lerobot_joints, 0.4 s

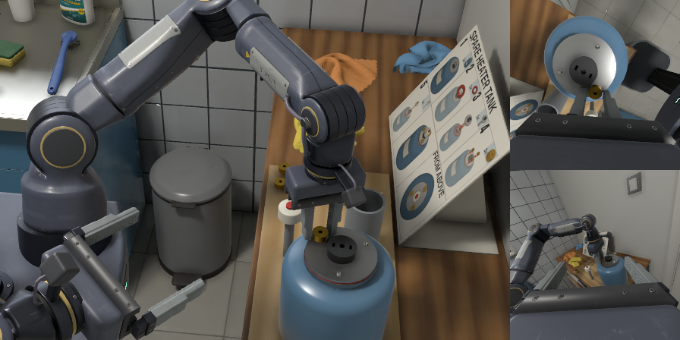R joints 5 -34 -12 143 67 56 81, 300 -137 1173, 63 77 -14, 74 -64 -21, 110. L joints 21 51 65 89 120 -87 -16, 490 112 980, 0 0 -100, -94 -35 0, 30. Torso joints 504. Base. Camera 448 -664 1773, -6 75 -66, 100 10 2
{"right_j1.pos": 5.2, "right_j2.pos": -34.2, "right_j3.pos": -12.2, "right_j4.pos": 142.8, "right_j5.pos": 67.3, "right_j6.pos": 55.7, "right_j7.pos": 80.7, "right_grip.pos": 100, "left_j1.pos": 21.4, "left_j2.pos": 51.2, "left_j3.pos": 64.6, "left_j4.pos": 89.3, "left_j5.pos": 119.6, "left_j6.pos": -86.9, "left_j7.pos": -15.6, "left_grip.pos": 28, "t1.pos": 503.5, "forward.pos": 0.0, "left.pos": 0.0, "turn_left.pos": 0.0}

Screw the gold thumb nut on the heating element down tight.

{"right_j1.pos": 5.2, "right_j2.pos": -34.2, "right_j3.pos": -12.2, "right_j4.pos": 142.8, "right_j5.pos": 67.3, "right_j6.pos": 55.7, "right_j7.pos": 80.6, "right_grip.pos": 100, "left_j1.pos": 17.9, "left_j2.pos": 46.8, "left_j3.pos": 57.0, "left_j4.pos": 89.9, "left_j5.pos": 124.9, "left_j6.pos": -82.0, "left_j7.pos": 34.2, "left_grip.pos": 28, "t1.pos": 504.0, "forward.pos": -0.1, "left.pos": 0.0, "turn_left.pos": 0.0}
